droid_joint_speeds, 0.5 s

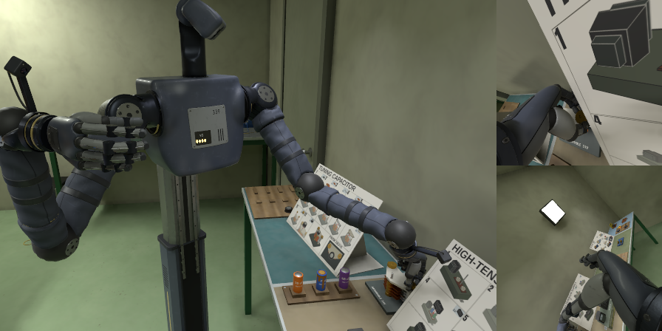R joints 13 36 44 129 91 -77 74, 425 -317 601, 32 95 -4, 95 -32 -2, 96, tips 15 -12 123, 21 106 124, 4 106 125, -13 107 122, -28 104 102. L joints 36 8 -7 53 -26 -92 96, 596 370 85, 0 0 -100, 8 -100 0, 23, tips 15 -28 124, 23 -65 125, 6 -66 125, -10 -40 64, -21 -39 58. Torso joints 929. Base. Camera 939 -495 711, -75 58 -32, 62 79 0

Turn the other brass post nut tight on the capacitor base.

[0.01, 0.00, -0.01, -0.01, -0.01, 0.00, -0.01, 0.00, 0.000, 0.000, 0.000, 0.000, 0.000, 0.000, 0.000, 0.000, 0.000, 0.000, 0.000, 0.000, 0.000, 0.000, 0.000, -0.50, 0.57, -0.26, 0.77, 0.94, 0.89, -1.57, 0.94, 0.000, -0.007, -0.002, 0.000, 0.003, -0.001, 0.000, 0.004, -0.002, 0.000, -0.001, -0.008, 0.000, -0.001, -0.006, -0.001, 0.000, 0.000, 0.000]
